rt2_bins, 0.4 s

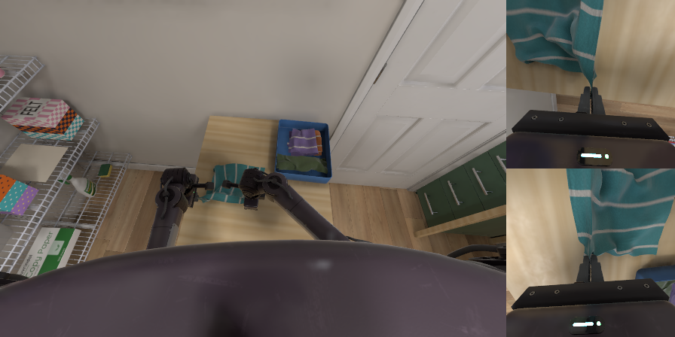R 398 -13 833, 9 -2 -100, 99 -14 9, 2. L 416 213 838, 9 -1 -100, -99 14 -9, 2. Base. Camera 120 -2 1589, 49 -2 -87, -4 -100 0

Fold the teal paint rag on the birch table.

0 107 131 106 130 141 128 255 104 132 105 129 142 128 255 128 128 128
